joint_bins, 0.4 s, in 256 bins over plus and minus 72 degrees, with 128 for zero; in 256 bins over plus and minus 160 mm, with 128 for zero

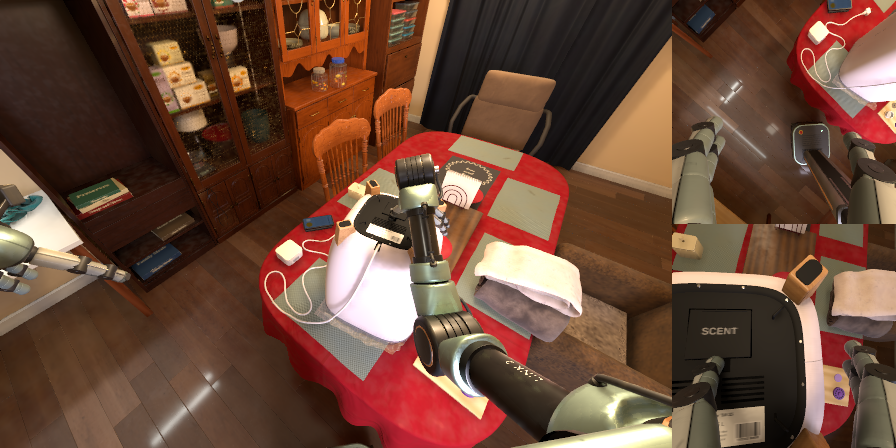R joints 34 -2 93 -23 -109 113, 608 -304 419, 27 -34 -90, -56 -82 14, 126, tips 0 -76 145, 12 74 147, -12 74 147. L joints 20 92 130 98 -90 125, 403 366 590, 24 -8 -97, -10 -99 5, 126, tips 0 75 145, 12 -74 147, -12 -74 147. Torso joints 926. Base. Camera 133 -8 929, 70 -9 -71, -13 -99 0

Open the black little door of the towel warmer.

134 129 126 129 125 127 255 128 128 128 128 128 128 128 128 128 126 132 128 130 132 127 255 128 128 128 128 128 128 128 128 128 128 128 128 128
